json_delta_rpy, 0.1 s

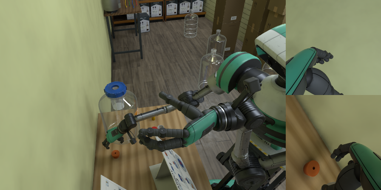R 580 -472 785, -5 -30 -95, 99 -12 -1, 66, tips 15 6 124, 24 87 125, 6 88 125, -10 40 66, -22 39 60. L 567 30 1432, 64 -75 16, -77 -63 13, 96, tips 15 12 123, 21 -106 124, 4 -106 125, -13 -107 122, -28 -104 102. Base. Camera 725 342 1763, -31 -72 -62, -89 44 -7

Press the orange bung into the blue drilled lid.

{"right": {"position": {"x": 2.2, "y": -0.3, "z": -7.8}, "rotation": {"roll": 0.3, "pitch": 0.1, "yaw": -0.8}}}
